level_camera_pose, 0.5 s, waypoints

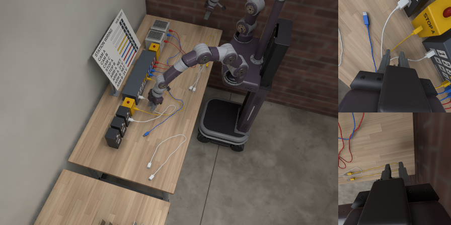R 278 1366 1681, -21 98 7, 29 0 96, 24. L -108 1455 941, -31 94 -16, -46 0 89, 26. Base. Camera 1551, 0 85 53, 100 0 0
R569842670479598507529500596024 L473864485469594484454500589026 B500500500

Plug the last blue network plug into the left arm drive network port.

R570842670479598507529500596024 L469867458472594479441500581026
